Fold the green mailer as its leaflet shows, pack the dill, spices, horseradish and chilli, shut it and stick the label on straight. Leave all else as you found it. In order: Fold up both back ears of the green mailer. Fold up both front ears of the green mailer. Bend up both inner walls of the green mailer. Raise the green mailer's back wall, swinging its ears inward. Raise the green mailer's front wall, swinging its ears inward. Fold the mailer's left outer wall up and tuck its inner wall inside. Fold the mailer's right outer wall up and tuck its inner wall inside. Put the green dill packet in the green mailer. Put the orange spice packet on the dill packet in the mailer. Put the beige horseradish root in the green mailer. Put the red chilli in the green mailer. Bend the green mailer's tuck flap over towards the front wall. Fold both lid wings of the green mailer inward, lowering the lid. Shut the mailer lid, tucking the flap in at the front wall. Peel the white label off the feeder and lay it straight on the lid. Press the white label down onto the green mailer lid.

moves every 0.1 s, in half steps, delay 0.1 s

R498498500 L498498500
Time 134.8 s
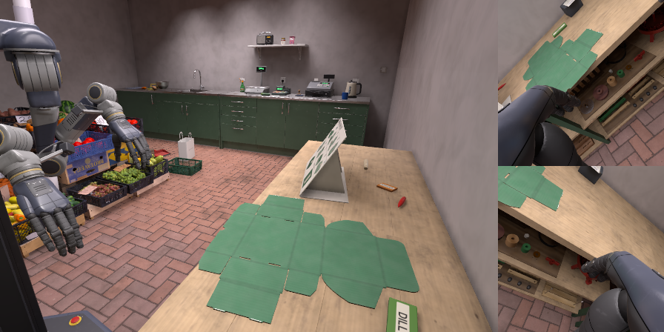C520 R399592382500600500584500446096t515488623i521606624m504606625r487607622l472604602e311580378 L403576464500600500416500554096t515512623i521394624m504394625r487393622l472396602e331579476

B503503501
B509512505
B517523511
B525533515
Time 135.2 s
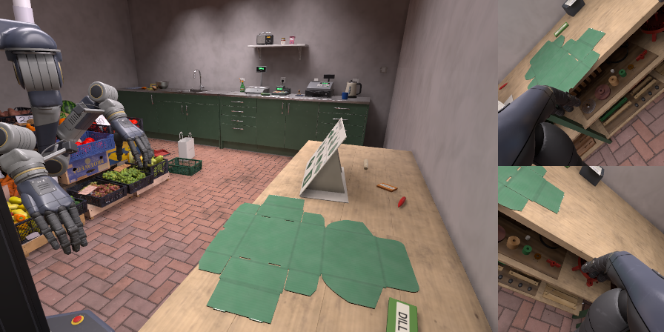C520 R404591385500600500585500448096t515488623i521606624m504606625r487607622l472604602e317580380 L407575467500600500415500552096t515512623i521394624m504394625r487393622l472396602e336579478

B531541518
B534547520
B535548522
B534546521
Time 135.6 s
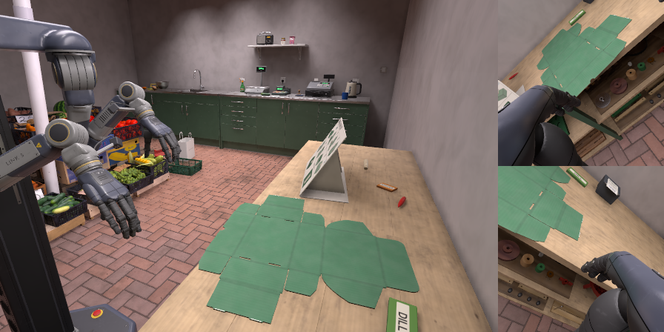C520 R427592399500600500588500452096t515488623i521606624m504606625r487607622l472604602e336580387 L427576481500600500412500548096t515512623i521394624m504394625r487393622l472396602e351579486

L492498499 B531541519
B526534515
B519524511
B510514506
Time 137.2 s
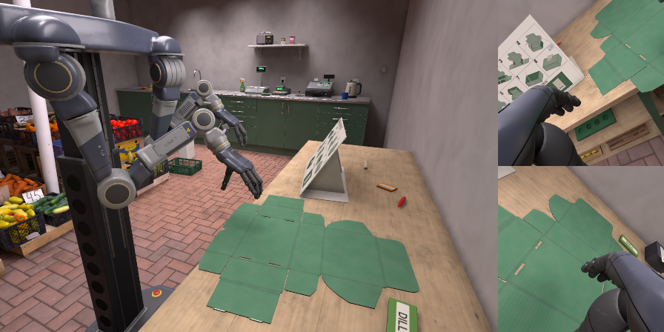C520 R498592447499600500595500468096t515488623i521606624m504606625r487607622l472604602e412580420 L484576528500600500405500532096t515512623i521394624m504394625r487393622l472396602e408579521

hold
hold
hold
hold
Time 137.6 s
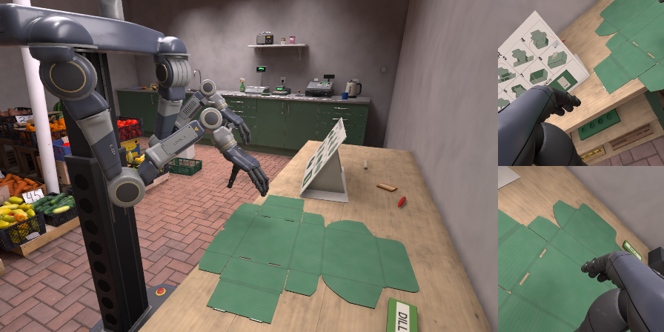C520 R501591449500600500595500469096t515488623i521606624m504606625r487607622l472604602e417580423 L485575529500600500405500531096t515512623i521394624m504394625r487393622l472396602e412579523

hold
hold
hold
hold
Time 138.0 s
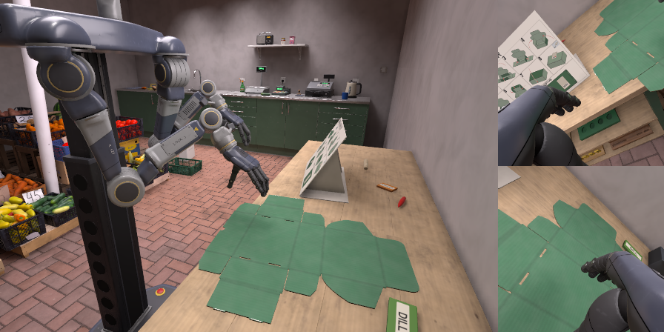C520 R502592449499600500595500469096t515488623i521606624m504606625r487607622l472604602e417580423 L486576530499600500405500531096t515512623i521394624m504394625r487393622l472396602e412579523

hold
hold
hold
Ri499500500m500491500r500498500
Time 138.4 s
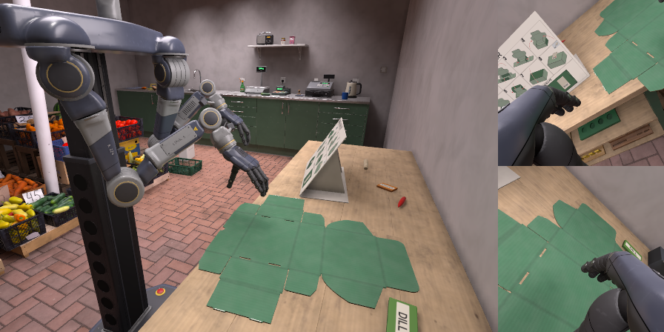C520 R501592449500600500595500469096t515488623i521606624m504606625r487607622l472604602e417580423 L485576529500600500405500531096t515512623i521394624m504394625r487393622l472396602e412579523

Ri497500500m500470494r500475500l501490505
Ri495500500m501448474r501445484l504460505
Ri495500500m502450454r502442458l507438483
Rm502472458r502464447l506450456
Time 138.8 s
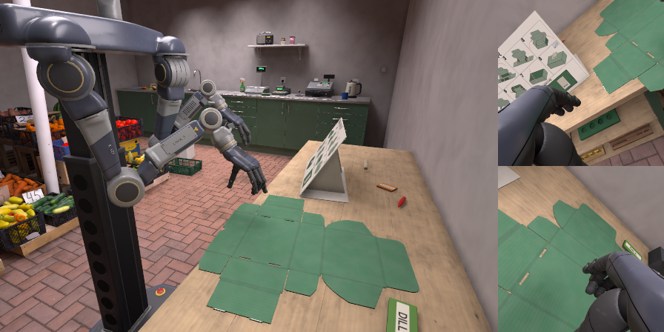C520 R501592449500600500595500469080t515488623i517605624m505561608r488562613l475575610e417580423 L486576530500600500405500531096t515512623i521394624m504394625r487393622l472396602e412579523

Rl503478457
Rl500499478
Rr500500496l501500494
Rl501500498
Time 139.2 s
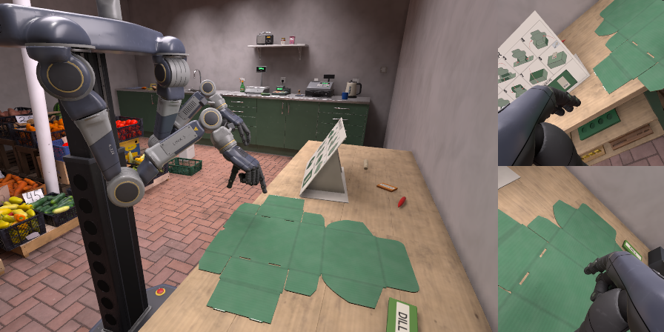C520 R501592449500600500595500469072t515488623i515605624m506544575r490540567l479539563e417580423 L486576530500600500405500531096t515512623i521394624m504394625r487393622l472396602e412579523

hold
Rl500500498
Rl500500498
Rl500500498 Li498500500m500512501r500507501l500501500
Li496500500m500543488r500533498l502518507
Li495500500m501558464r502561474l505549500
Lm502542455r502554453l507562474
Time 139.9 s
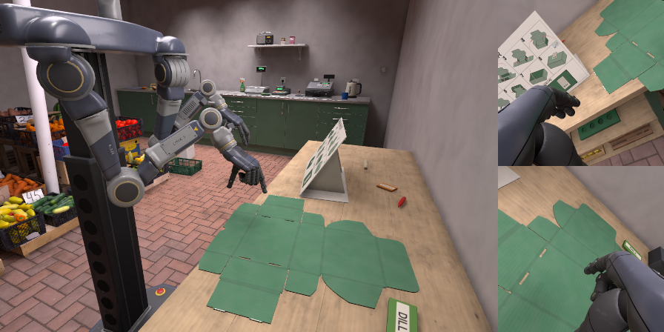C520 R501592449500600500595500469072t515488623i515605624m506544575r490540566l479539560e417580423 L486576530500600500405500531087t515512623i518395624m504426620r487417621l473408607e412579523

Li498500500m502518467r504528453l505542454
Lm501504486r502506474l502513462
Lm500502493r500501491l501500483
Lr500500495l501500494
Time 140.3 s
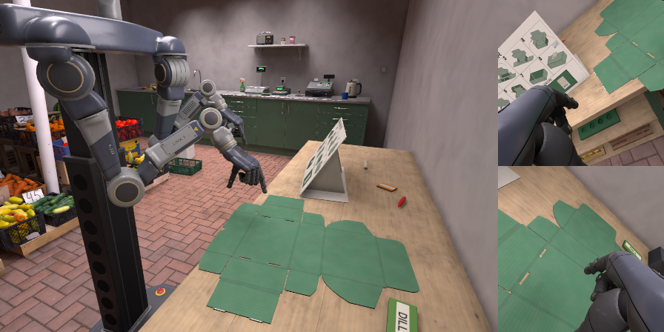C520 R501592449500600500595500469072t515488623i515605624m506544575r490540566l479539560e417580423 L486576530500600500405500531072t515512623i515395624m506456579r490460572l478462566e412579523

Lm500500497l501500496
Lr500500498l500500498
Lr500500499l500500499
R500498500
R502500502502494502500
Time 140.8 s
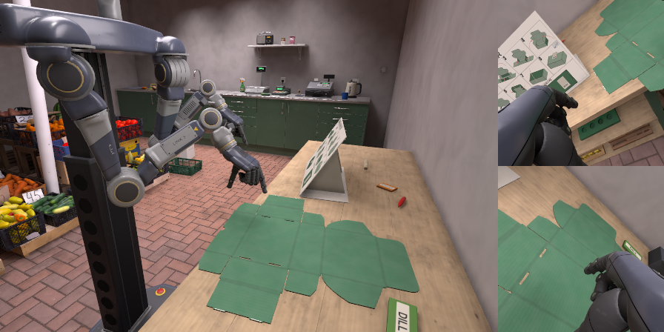C520 R501592449500600500595500469072t515488623i515605624m506544575r490540566l479539560e417580423 L486576530500600500405500531072t515512623i515394624m506456575r490460567l479461560e412579523

R507500507501488504500
R513500508501484506500e523494496
R518498511503476509500e532492491
R523496510504470511500e539488489
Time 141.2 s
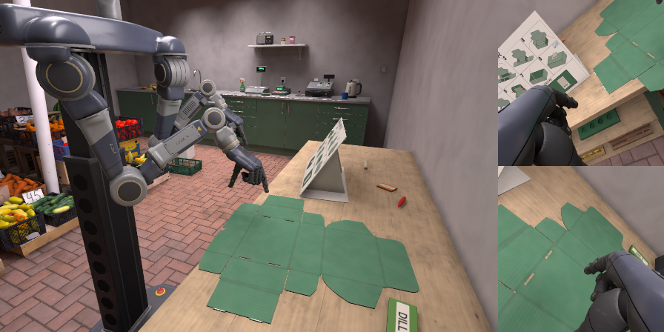C520 R503592451496600500597504477072t515488623i515605624m506544575r490540566l479539560e420579423 L486576530500600500405500531072t515512623i515394624m506456575r490460566l479461560e412579523

R527494507504464511500e546484484
R532490502505460509500e549482476
R536486492505456509500e552478469
R538482480505452507500e554474459
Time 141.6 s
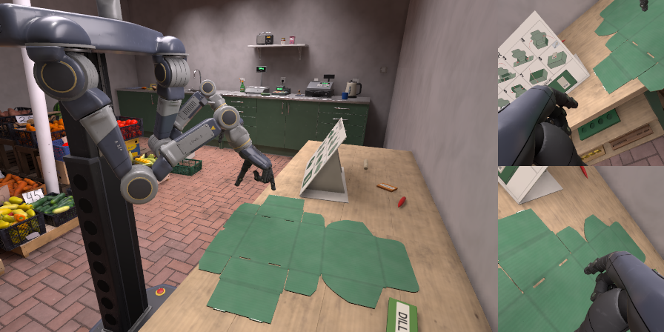C520 R510590452487599501599513508072t515488623i515605624m506544575r490540566l479539560e433574418 L486576530500600500405500531072t515512623i515394624m506456575r490460566l479461560e412579523

R538480468503452505500e552470448
R535478451504452503500e548468437
R534476437506452501500e541464428
R530474422506454499500e533460418
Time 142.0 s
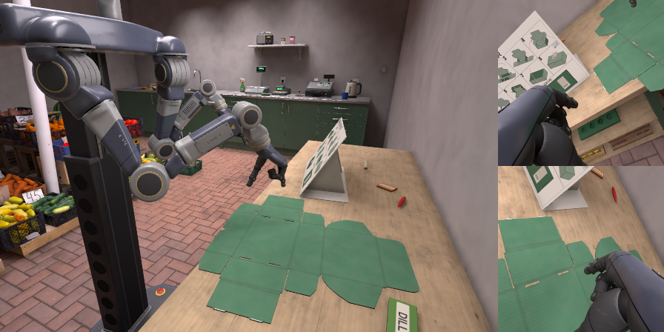C520 R519586444483599497589516543072t515488623i515605624m506544575r490540566l479539560e444567404 L486576530500600500405500531072t515512623i515394624m506456575r490460566l479461560e412579523

R524474409507458495500e524456413
R518474398507462493500e512456411
R511474390507466493500e504454411
R506474387507470493500e495452414
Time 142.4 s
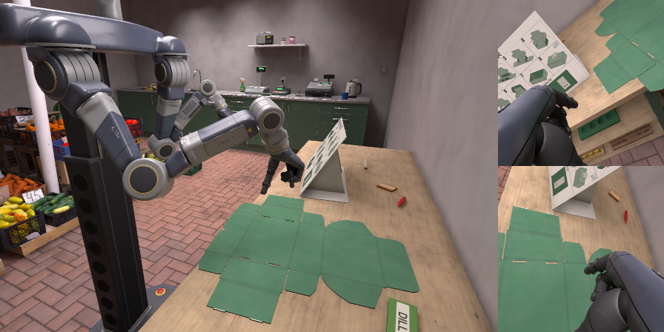C520 R525581426487599497573512567072t515488623i515605624m506544575r490540566l479539560e447560390 L486576529500600500405500531072t515512623i515394624m506456575r490460566l479461560e412579523

R500474386508476491500e486452416
R493474389508482489500e477454423
R488474396508486489500e473458434
R486476406508490489500e473462444
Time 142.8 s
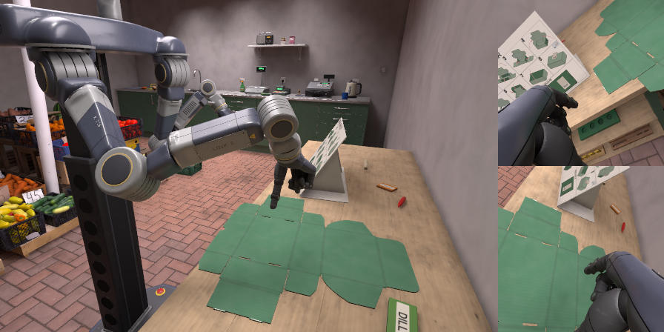C520 R526576401494600500560503580072t515488623i515605624m506544575r490540566l479539560e444549371 L486576529500600500405500531072t515512623i515394624m506456575r490460566l479461560e412579523

R486480420506492489500e474468453
R485482434504496491500e476474463
R488486451503498494500e482480474
R491490470501498496500e491486484
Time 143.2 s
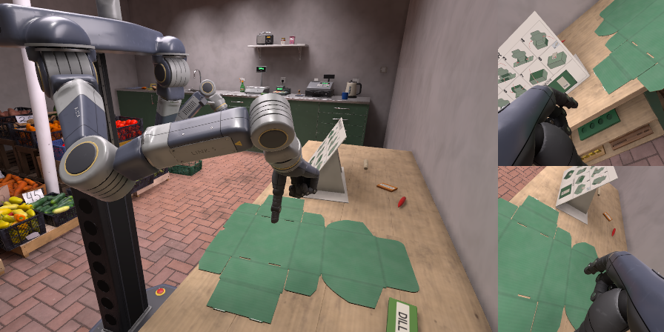C520 R524571381502600505555494583072t515488623i515605624m506544575r490540566l479539560e437541359 L486576529500600500405500531072t515512623i515394624m506456575r490460566l479461560e412579523

R494496487
hold
hold
hold
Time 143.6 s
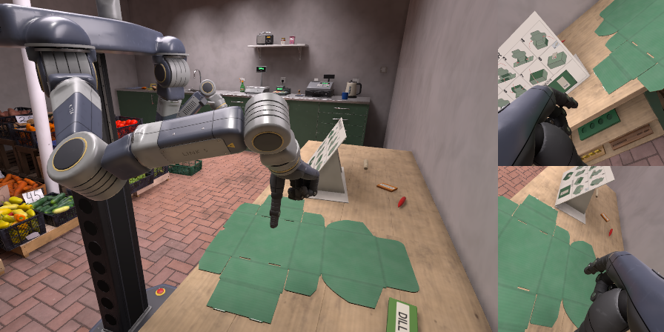C520 R523570378503600506554493584072t515488623i515605624m506544575r490540566l479539560e437541358 L486576529500600500405500531072t515512623i515394624m506456575r490460566l479461560e412579523

hold
hold
R497496504
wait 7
L500500498498502500500
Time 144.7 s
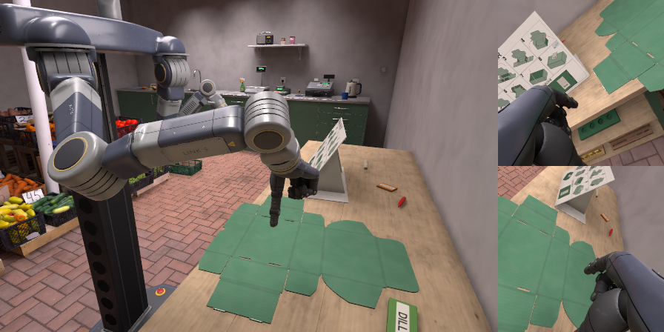C520 R523570379503600505554494584072t515488623i515605624m506544575r490540566l479539560e437541358 L486576529500600500405500531072t515512623i515394624m506456575r490460566l479461560e412579523

L504502491496504499500
L509506481492506499500
L515508474488508498500e511504486
L522506467484510497500e520506477
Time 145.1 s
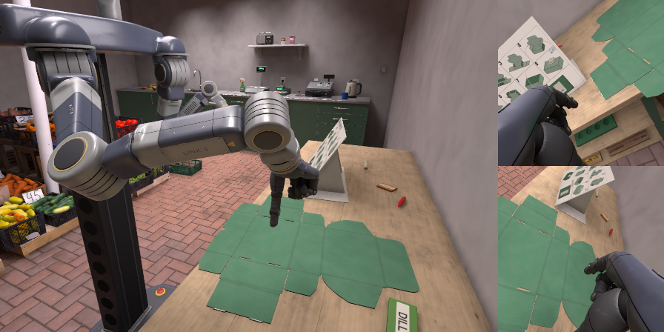C520 R523570379503600505554494584072t515488623i515605624m506544575r490540566l479539560e437541358 L488577525500600494406502535072t515512623i515394624m506456575r490460566l479461560e414580522

L528506458480512497500e524506478
L531504449479516494500e527508476
L535500439477518492500e531508473
L540496432475520492500e537506474
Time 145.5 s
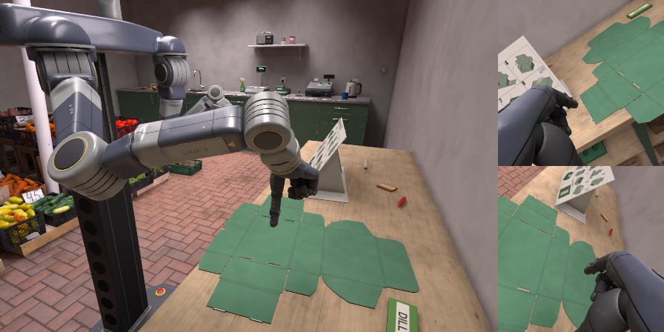C520 R523570379503600505554494584072t515488623i515605624m506544575r490540566l479539560e437541358 L495578515502598481410511543072t515512623i515394624m506456575r490460566l479461560e418581518

L545490427473522489500e543506475
L549484421474526487500e547504474
L549476417476528488500e553502475
L552468414476528486500e556498480
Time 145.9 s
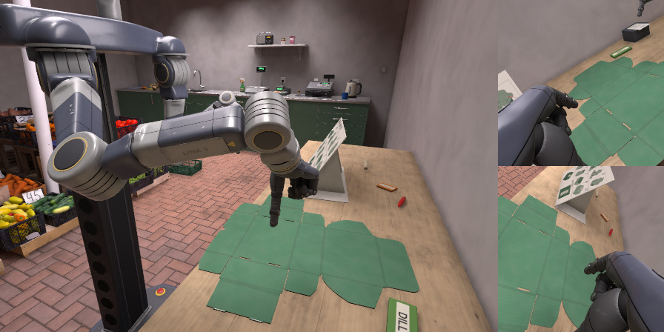C520 R523570379503600505554494584072t515488623i515605624m506544575r490540566l479539560e437541358 L505575497504592461421527555072t515512623i515394624m506456575r490460566l479461560e427582512

L552462414476528484500e560498482
L548458413479530482500e566494485
L545452417483530483500e568490492
L543450420487530481500e571486498
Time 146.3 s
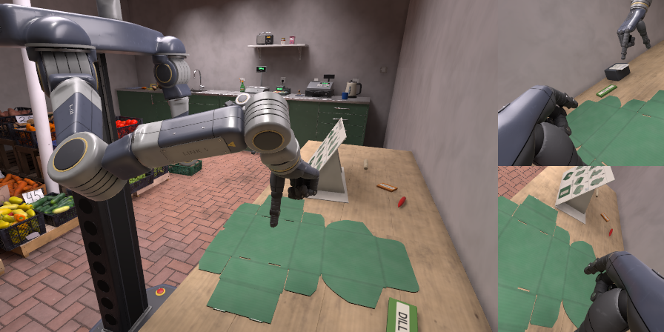C520 R523570379503600505554494584072t515488623i515605624m506544575r490540566l479539560e437541358 L519565475504583445442547567072t515512623i515394624m506456575r490460566l479461560e445581508

L540452424491530482500e574482505
L535456429497530483500e576478509
L534462437501528484500e574474515
L530470446505526485500e571470523
